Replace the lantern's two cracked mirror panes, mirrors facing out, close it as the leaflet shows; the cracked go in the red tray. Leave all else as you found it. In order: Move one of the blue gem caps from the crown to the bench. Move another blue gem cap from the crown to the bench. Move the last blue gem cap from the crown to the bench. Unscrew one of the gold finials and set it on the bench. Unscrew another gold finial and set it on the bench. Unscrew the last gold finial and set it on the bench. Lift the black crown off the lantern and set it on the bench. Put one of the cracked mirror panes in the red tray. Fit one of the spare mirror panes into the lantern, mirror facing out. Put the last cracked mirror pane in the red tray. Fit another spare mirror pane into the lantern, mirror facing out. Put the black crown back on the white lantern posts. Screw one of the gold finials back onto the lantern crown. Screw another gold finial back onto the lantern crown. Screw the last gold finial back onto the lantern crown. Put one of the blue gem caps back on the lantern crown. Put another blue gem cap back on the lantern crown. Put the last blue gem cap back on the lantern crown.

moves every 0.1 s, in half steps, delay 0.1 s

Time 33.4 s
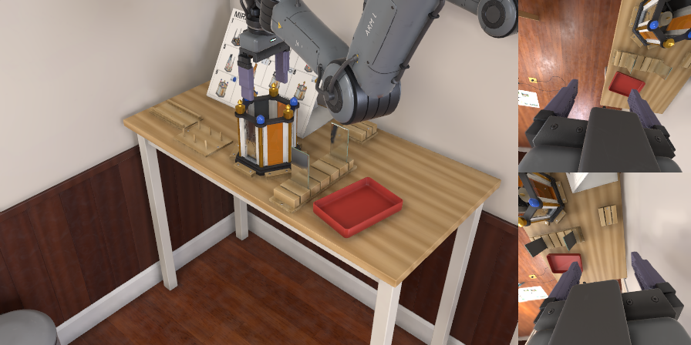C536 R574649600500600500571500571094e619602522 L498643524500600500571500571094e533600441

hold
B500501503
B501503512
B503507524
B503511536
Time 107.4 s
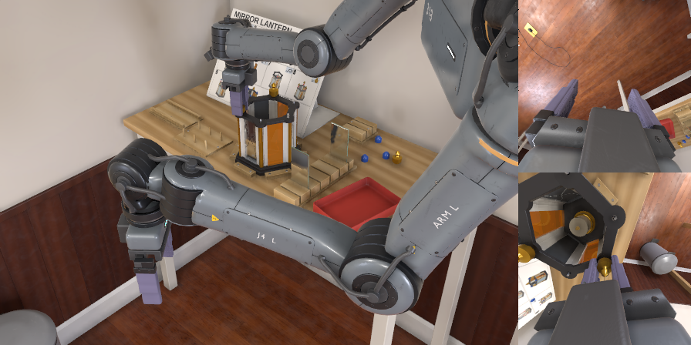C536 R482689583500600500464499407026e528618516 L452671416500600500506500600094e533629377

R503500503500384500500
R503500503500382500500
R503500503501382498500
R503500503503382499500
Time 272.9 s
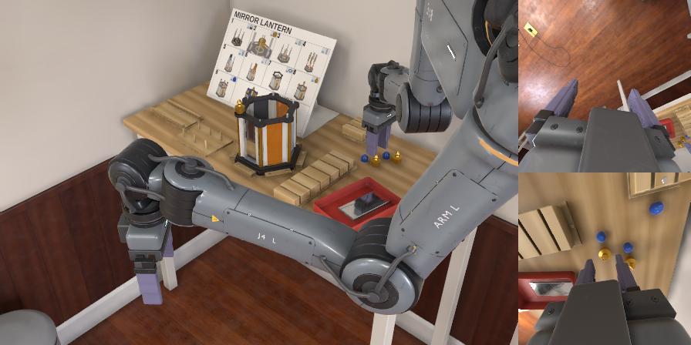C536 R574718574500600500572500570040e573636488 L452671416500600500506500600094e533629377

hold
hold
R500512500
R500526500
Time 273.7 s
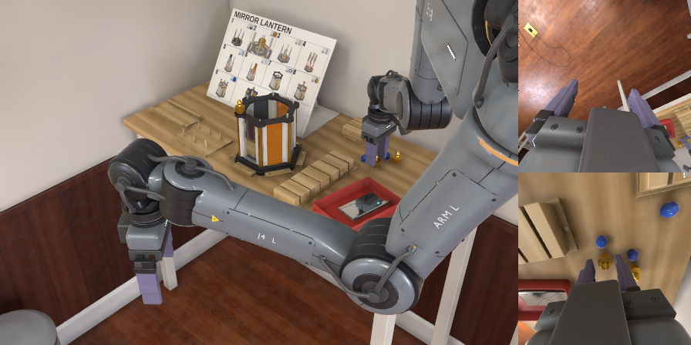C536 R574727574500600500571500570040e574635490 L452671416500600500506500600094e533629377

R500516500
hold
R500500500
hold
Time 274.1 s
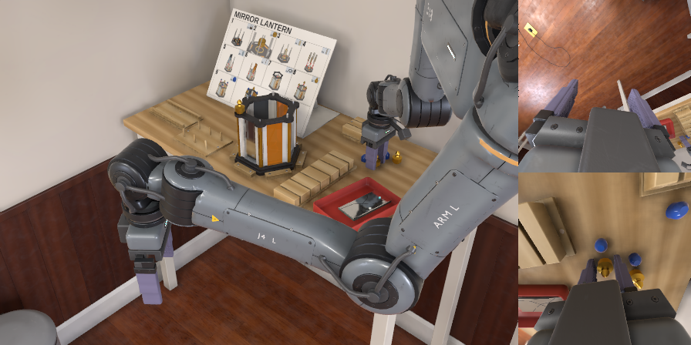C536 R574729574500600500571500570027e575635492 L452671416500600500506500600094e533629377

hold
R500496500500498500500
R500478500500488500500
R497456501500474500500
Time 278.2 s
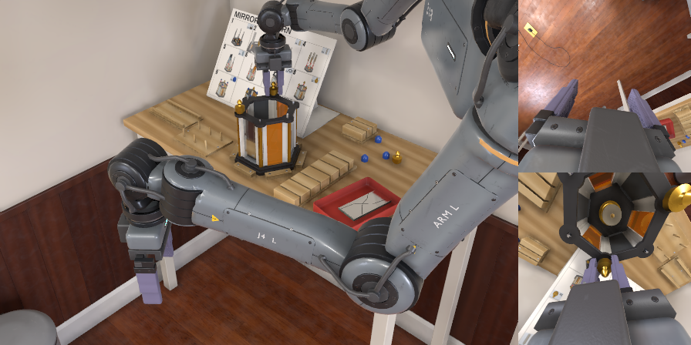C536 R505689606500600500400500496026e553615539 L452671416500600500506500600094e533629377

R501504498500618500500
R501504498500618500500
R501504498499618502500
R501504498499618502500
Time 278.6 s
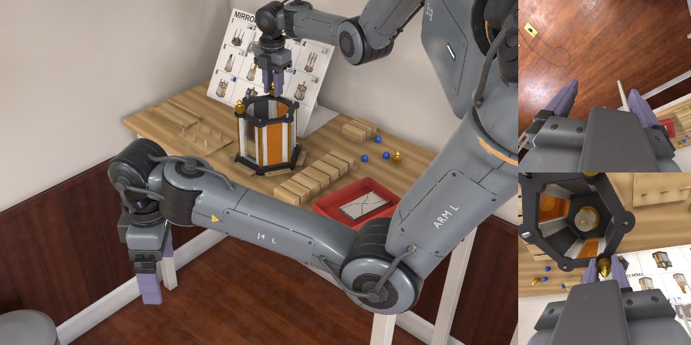C536 R505689606501600500433500574026e551620532 L452671416500600500506500600094e533629377

R501504498500618500500
R501504498500618500500
R501504498500620500500
R501504498500620500500
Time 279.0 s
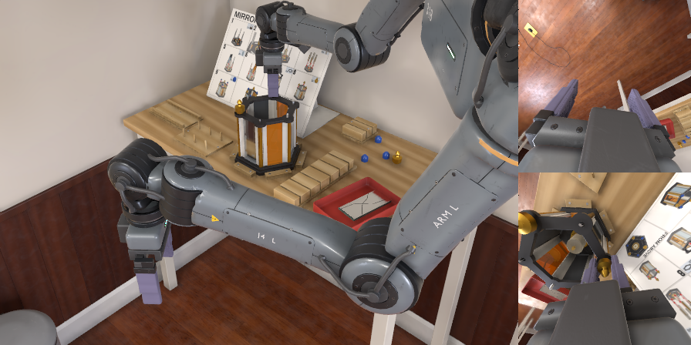C536 R505689606500600500515500599025e549621528 L452671416500600500506500600094e533629377

R501504498499618502500
R501504498502618501500
R501504498500618500500
R501504498500618500500
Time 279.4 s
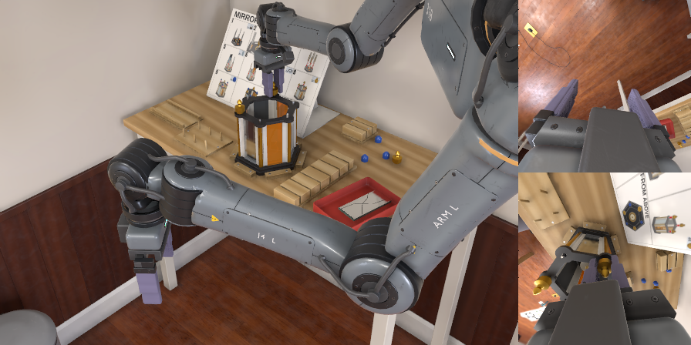C536 R505689606500600500587500550025e545621527 L452671416500600500506500600094e533629377

R501504498500618500500e461480507
R501504498499618502500
R501504498500620500500
R501504498500620500500
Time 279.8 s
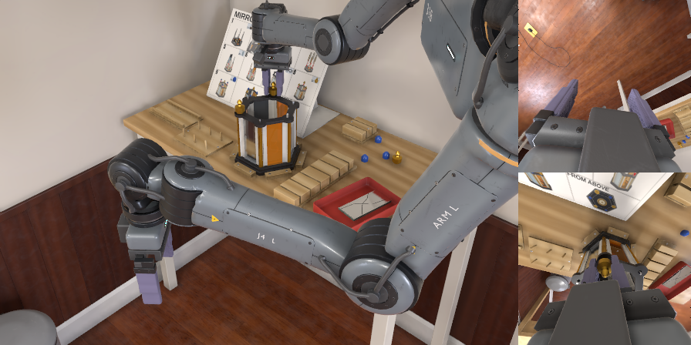C536 R505689606500600500593500464026e538616529 L452671416500600500506500600094e533629377

R501504498502610501500
R501504498500568500500
hold
hold
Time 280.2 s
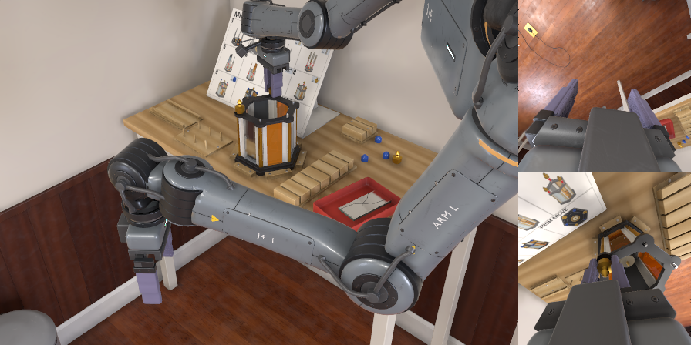C536 R505689606500600500544500410026e530610531 L452671416500600500506500600094e533629377

hold
R501504498500502500511
hold
hold
hold
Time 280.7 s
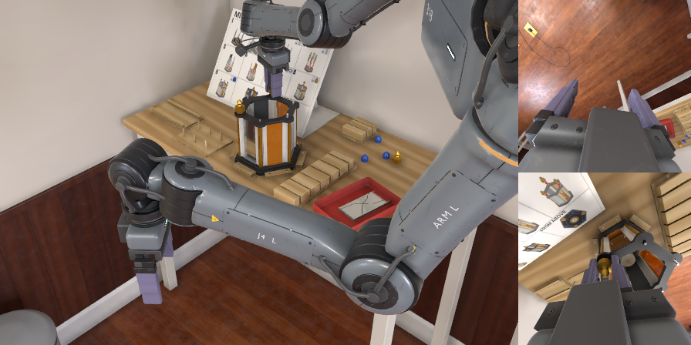C536 R505689606500600500542500409026e530610531 L452671416500600500506500600094e533629377

hold
hold
R499500502500492500500
R499500502500450500500
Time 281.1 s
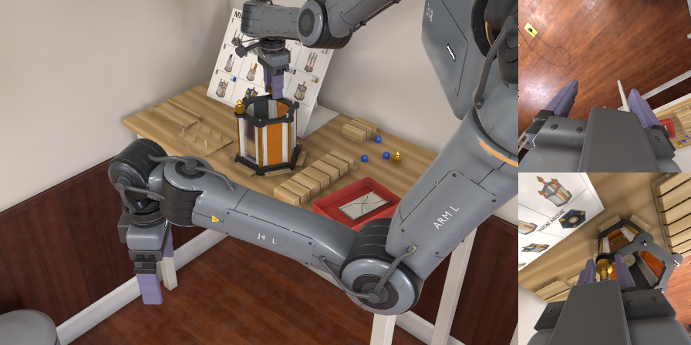C536 R505689606500600500542500409037e530610531 L452671416500600500506500600094e533629377

R500500500500406500500
R501500498499386502500
R501500498499384502500
R500500500500384500500
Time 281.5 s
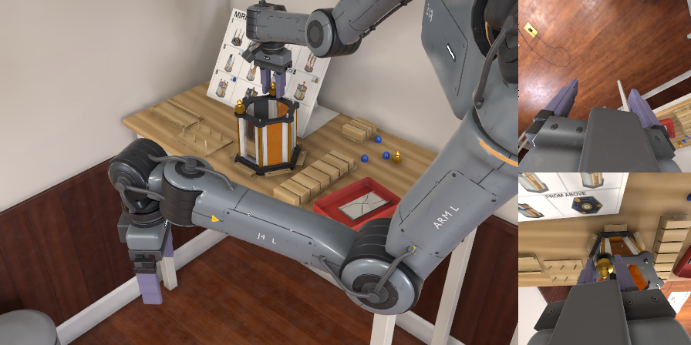C536 R505689606500600500586500449037e536615529 L452671416500600500506500600094e533629377

R500500500500384500500
R500500500499384502500
R500500500499384502500
R500500500500386500500
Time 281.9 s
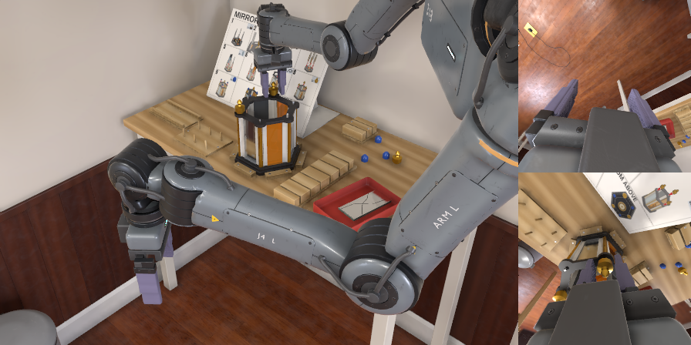C536 R505689606500600500593500536037e543620527 L452671416500600500506500600094e533629377

R500500500500386500500
R500500500499384502500
R499498502499384502500
R500500500500384500500
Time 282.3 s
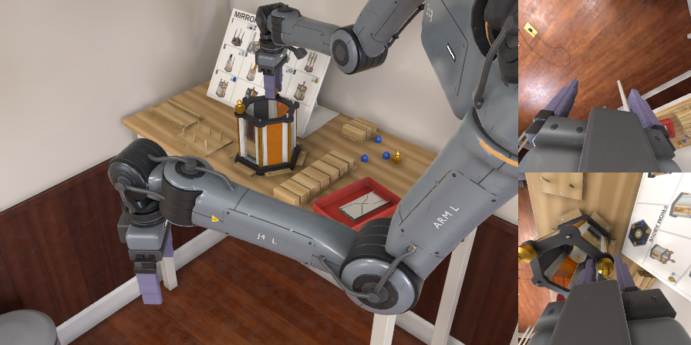C536 R505689606500600500530500595037e548622527 L452671416500600500506500600094e533629377

R500500500500386500500
R500500500500386500500
R499498502499384502500
R500498500497384501500
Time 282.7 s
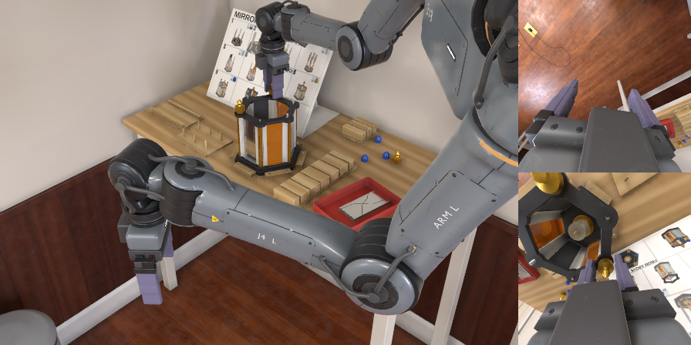C536 R505689606501600501445500584037e551621530 L452671416500600500506500600094e533629377

R500500500500384500500
R500500500500384500500
R500500500498394499463e507476532
R499498502497434501500
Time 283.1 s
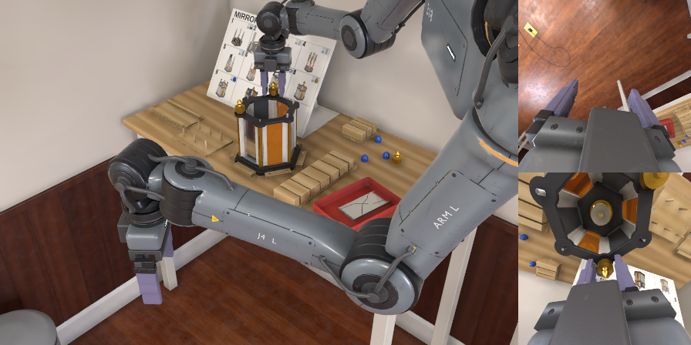C536 R505689606500600501400500509037e554616538 L452671416500600500506500600094e533629377

R498498499499478502500
hold
hold
hold
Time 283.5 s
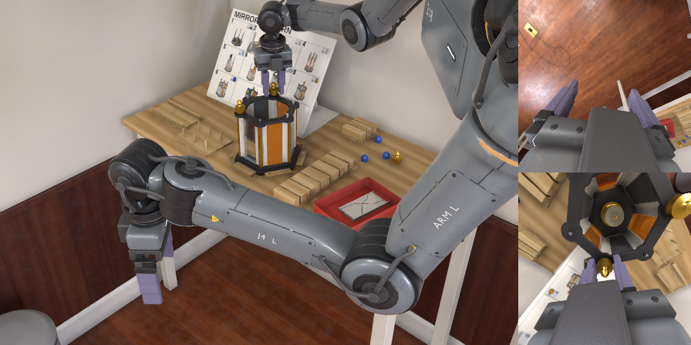C536 R505689606500600500402500479027e554614540 L452671416500600500506500600094e533629377

R500502500500508500500
R500502500500550500500
R500502500500594500500
R500502500500614500500
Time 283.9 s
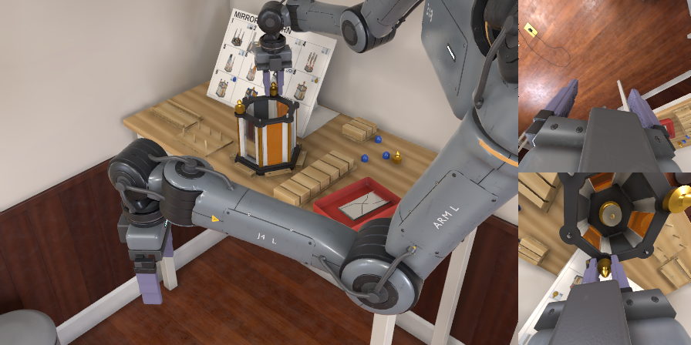C536 R505689606500600500400500495025e554615539 L452671416500600500506500600094e533629377

R500502500500618500500
R500502500500620500500
R500502500500620500500
R500502500500620500500
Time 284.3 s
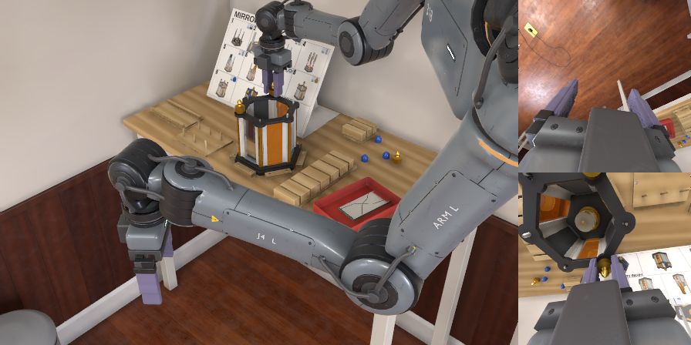C536 R505689606500600500432500574025e551620532 L452671416500600500506500600094e533629377

R503502499499618502500
R503502499499618502500
R503502499500618500500
R501502498500620500500
